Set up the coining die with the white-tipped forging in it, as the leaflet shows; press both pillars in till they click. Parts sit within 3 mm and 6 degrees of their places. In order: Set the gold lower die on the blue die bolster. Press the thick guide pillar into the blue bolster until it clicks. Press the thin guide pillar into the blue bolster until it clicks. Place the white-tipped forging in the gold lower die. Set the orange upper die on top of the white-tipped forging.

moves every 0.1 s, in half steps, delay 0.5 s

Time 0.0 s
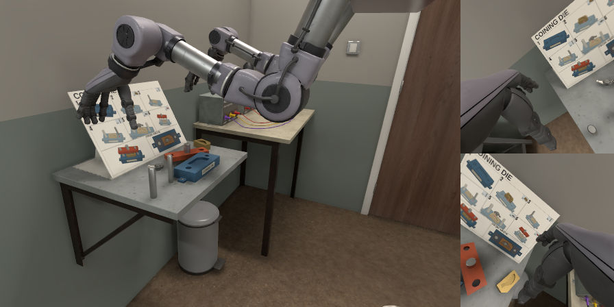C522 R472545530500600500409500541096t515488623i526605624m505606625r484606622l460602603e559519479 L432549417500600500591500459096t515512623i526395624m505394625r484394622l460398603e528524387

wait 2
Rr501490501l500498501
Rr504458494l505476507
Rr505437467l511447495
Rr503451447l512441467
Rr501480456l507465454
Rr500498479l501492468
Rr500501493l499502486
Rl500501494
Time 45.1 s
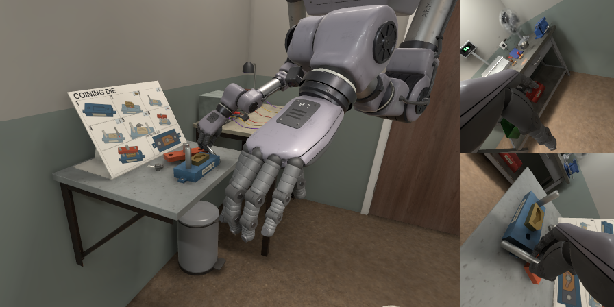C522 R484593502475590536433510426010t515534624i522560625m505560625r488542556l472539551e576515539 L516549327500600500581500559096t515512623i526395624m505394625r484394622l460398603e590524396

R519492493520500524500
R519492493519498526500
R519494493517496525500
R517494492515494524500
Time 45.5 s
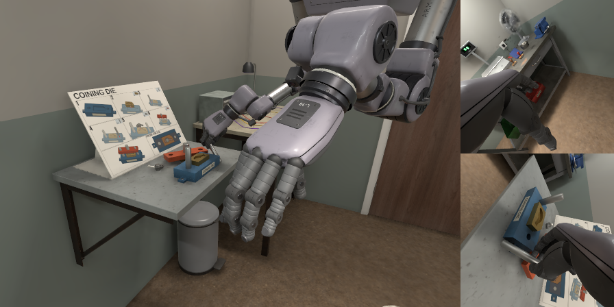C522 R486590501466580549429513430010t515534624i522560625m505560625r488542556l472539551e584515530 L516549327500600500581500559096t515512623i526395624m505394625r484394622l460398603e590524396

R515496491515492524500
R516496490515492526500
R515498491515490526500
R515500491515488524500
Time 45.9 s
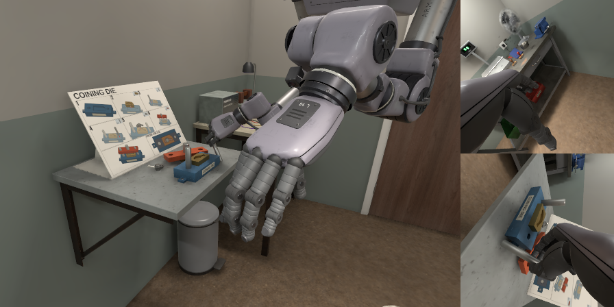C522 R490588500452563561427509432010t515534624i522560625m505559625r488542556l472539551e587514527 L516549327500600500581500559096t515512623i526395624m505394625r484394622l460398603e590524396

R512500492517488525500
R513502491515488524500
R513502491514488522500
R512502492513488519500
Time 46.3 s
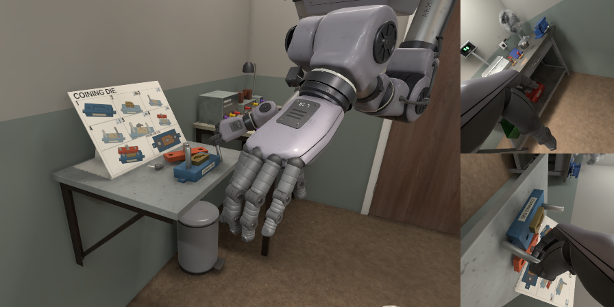C522 R493587499440549564429504430010t515534624i522560625m505559625r488542556l472539551e588514528 L516549327500600500581500559096t515512623i526395624m505394625r484394622l460398603e590524396

R510502493512490517500
R506502496508494510500
R503502497504498506500
hold
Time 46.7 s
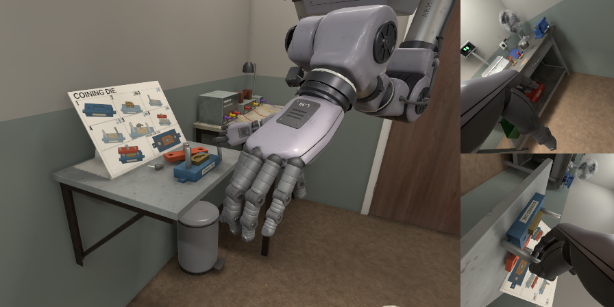C522 R495586497428529562435501424010t515534624i522560625m505560625r488542556l472539551e586515527 L516549327500600500581500559096t515512623i526395624m505394625r484394622l460398603e590524396

R500500500500500500500
hold
hold
hold
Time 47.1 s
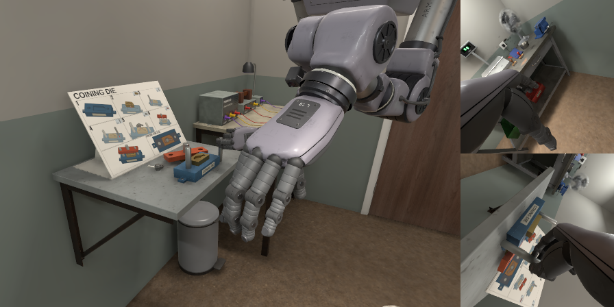C522 R497586495422517560440500420010t515534624i522560625m505560625r488542556l472539551e584516527 L516549327500600500581500559096t515512623i526395624m505394625r484394622l460398603e590524396

R500500500
R500502500503500499500
hold
R500502500t501514495i499492497m500493497r500501500l500501500
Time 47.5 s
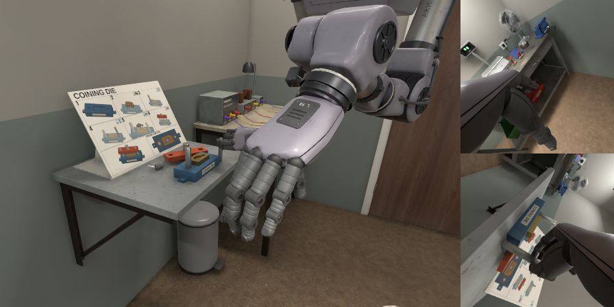C522 R497587495421517560440500420010t515534624i522560625m505560625r488542556l472539551e584516527 L516549327500600500581500559096t515512623i526395624m505394625r484394622l460398603e590524396

R500502500t500505499i500497499m500498499
Rt500499500i500501500m500501500r500499500l500499500
Rr500499500l500499500
Ri500501500m500501500
Rt500500499i500501500m500501500
Rt500497500i500503500m500503500
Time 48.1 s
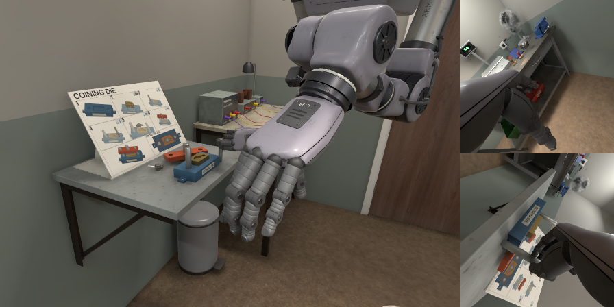C522 R497587495421516560440501420011t515534624i522560625m505560625r488542556l472540551e584516526 L516549327500600500581500559096t515512623i526395624m505394625r484394622l460398603e590524396

Rt500493500i501506500m500506500r500499503l500499502
Rt500490500i501509500m500509500r500499505l500499504
Rt500491500i501508500m500509500r500500506l500499506
Rr500499506l500499505
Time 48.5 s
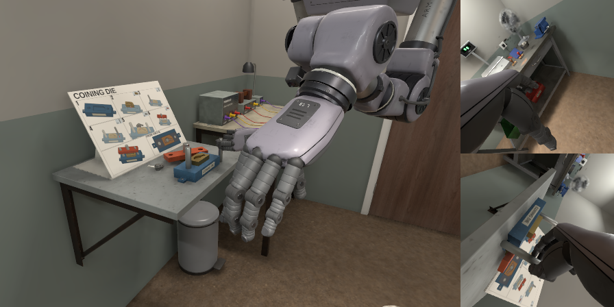C522 R497587495421516560440501420015t515532624i522562625m505562625r488542556l472539551e584516526 L516549327500600500581500559096t515512623i526395624m505394625r484394622l460398603e590524396

Rl500499504
Ri500501500r500500503
hold
Rr500500501l500500501
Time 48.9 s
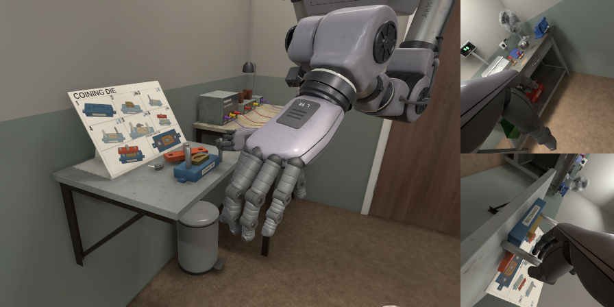C522 R497587495421516560440501420033t515523624i523571625m505571625r489541561l473538555e584516526 L516549327500600500581500559096t515512623i526395624m505394625r484394622l460398603e590524396

hold
hold
R500492500495502491500
R498482499490504482500
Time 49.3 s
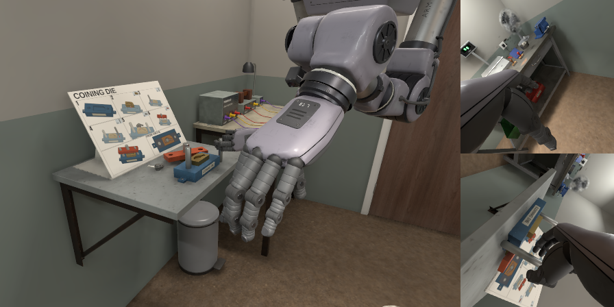C522 R497587495421516560440501420038t515520624i523573625m505573625r489540566l473537559e584516526 L516549327500600500581500559096t515512623i526395624m505394625r484394622l460398603e590524396

R497474501484506473500
R497472501478506466500
R497470501476504465500
R497472501476502465500
R497474503474498464500
R497476503474496466500
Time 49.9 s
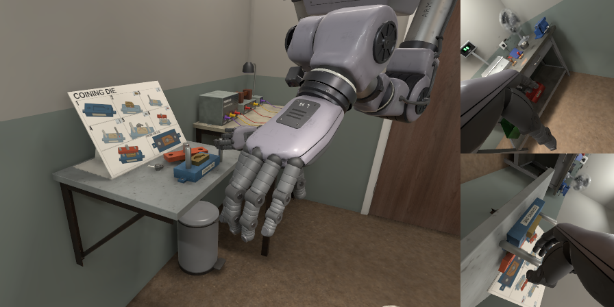C522 R497585495426529560438503422038t515520624i523573625m505573625r489540566l473537560e589513528 L516549327500600500581500559096t515512623i526395624m505394625r484394622l460398603e590524396

R496480505476494470500
R498486504480494476500
R498488505484494477500
R498490505484492477500
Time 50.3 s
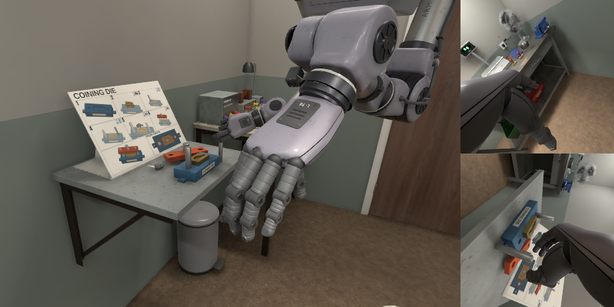C522 R497580495438558553438506422038t515520624i523573625m505574625r489540566l473537560e595508531 L516549327500600500581500559096t515512623i526395624m505394625r484394622l460398603e590524395

R497494501482490477500
R498494504481486474500
R498496504481482469500
R497498503480480467500t500503500i500497500m500497500
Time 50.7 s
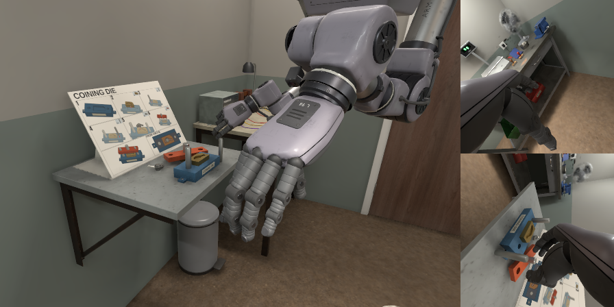C522 R496577496449576540443504418038t515520624i523573625m505574625r489540566l473537560e598505531 L516549327500600500581500559096t515512623i526395624m505394625r484394622l460398603e590524396

R497498503478478466500t500502500i500499500m500499500
R496498505480476467500t501508499i500496499m500496499r500500499l500501499
R496500505482474468500t500501500i500498500m500498500r500500501l500501500
R494500504483474468500t500503500i500498500m500498500r500501500
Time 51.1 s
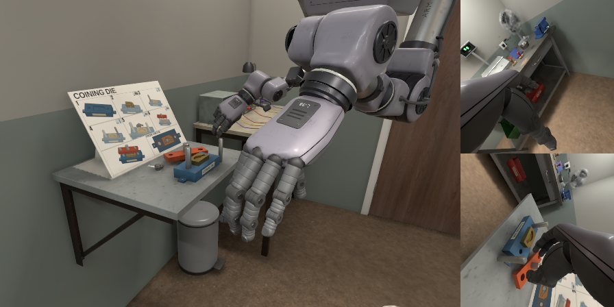C522 R496576496461589524452502412038t515520624i523573625m505574625r489540566l473537560e592505540 L516549327500600500581500559096t515512623i526395624m505394625r484394622l460398603e590524396

R494500504485474469500t500509498i500495499m500495499r500500498l500500498
R496500505487480475500t500501500i500499500m500499500r500499500l500499500
R497500503492486483500t500496501i500501501r500499501
R498500499497494492500m500502501r500500501
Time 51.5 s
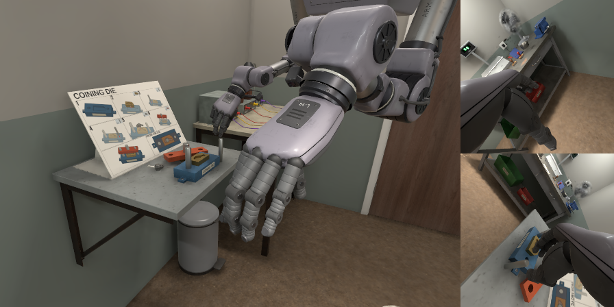C522 R496576496480598505469499405029t515526624i523570625m505570625r489540566l473538559e570499563 L516549327500600500581500559096t515512623i526395624m505394625r484394622l460398603e590524396

Ri500501500
R500500500499500497500t500499500
hold
hold
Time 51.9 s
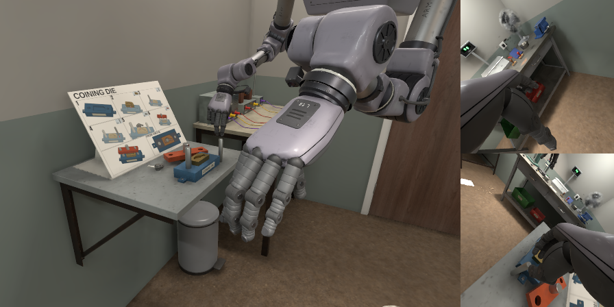C522 R496576496496600496482495402024t515529623i522568625m505568625r489540565l473537559e549491574 L516549327500600500581500559096t515512623i526395624m505394625r484394622l460398603e590524396

hold
hold
hold
R502510501
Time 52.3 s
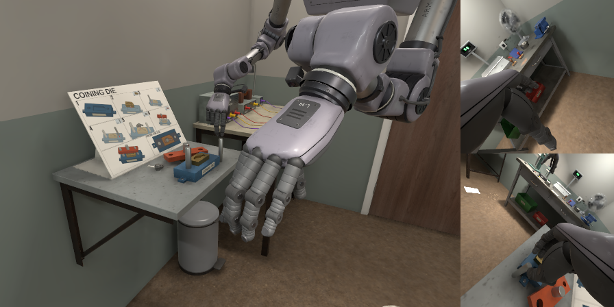C522 R496576496499600495484494401030t515524624i522569625m505569625r489540566l473537559e547490575 L516549327500600500581500559096t515512623i526395624m505394625r484394622l460398603e590524396

R502522501
R502532501
R500538500t500502500i500499500m500498500
R500538500t500505500i500496500m500495500
R501534498i500496500m500495500
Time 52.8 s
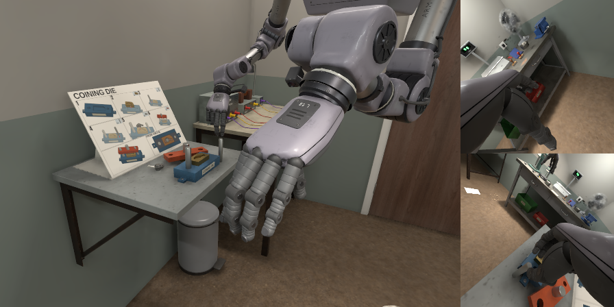C522 R496577496499600495484495402030t515524624i522569625m505569625r489540566l473537559e547491574 L516549327500600500581500559096t515512623i526395624m505394625r484394622l460398603e590524396

R500524500t500504500i500495500m500494500
R500514500t500504500i500495500m500494500
R499506502t500504500i500495500m500494500
Rt500504500i500495500m500494500
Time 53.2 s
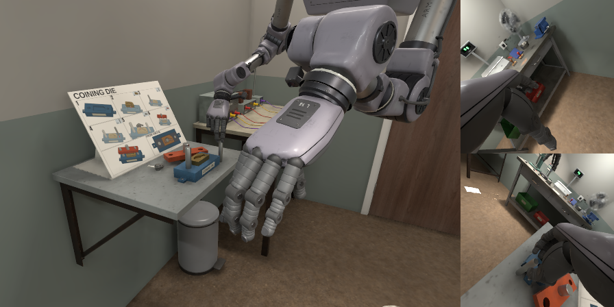C522 R496584496499600494484494402026t515526624i522568625m505567626r489540566l473537559e551497569 L516549327500600500581500559096t515512623i526395624m505394625r484394622l460398603e590524396

Rt500504500i500495500m500494500
Rt500499500i500495500m500500499
Ri500495500
Rt500503499i500499500m500497499
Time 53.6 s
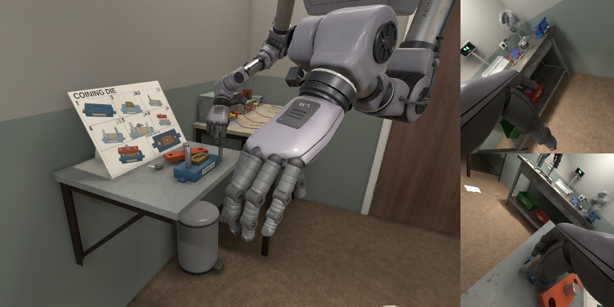C522 R496588496499600494484494402013t515532624i522561625m505559626r489540566l473537559e553500567 L516549327500600500581500559096t515512623i526395624m505394625r484394622l460398603e590524396

Rt501516495i500495497m500491497r500500499l500501499
Rt502523492i499492496m500488495r500500497l500500497
R500498500t502526490i499489495m500487493
R500486500r500500497l500500498
